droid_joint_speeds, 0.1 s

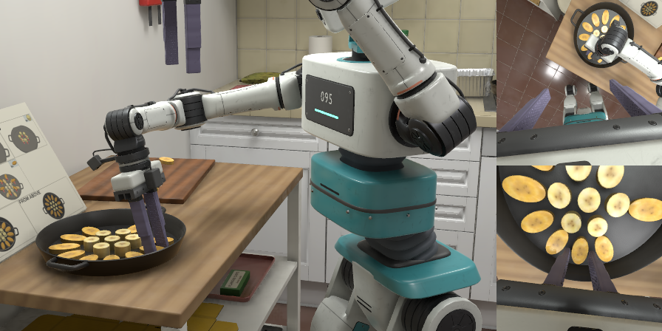R joints 77 26 -76 80 91 -95 96, 487 -95 23, -17 16 -97, -68 -74 0, 39. L joints 147 -14 -136 38 -14 109 -140, 440 -19 405, 0 0 -100, 0 -100 0, 128. Torso joints 341. Base. Camera 804 1228 556, -36 -90 -26, -93 37 -1

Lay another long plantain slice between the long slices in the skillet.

[0.21, 0.03, 0.15, 0.09, 0.15, -0.27, 0.11, 0.69, 0.02, 0.01, 0.00, 0.04, 0.00, -0.02, 0.01, 0.00, 0.000, 0.000, 0.000, 0.00]
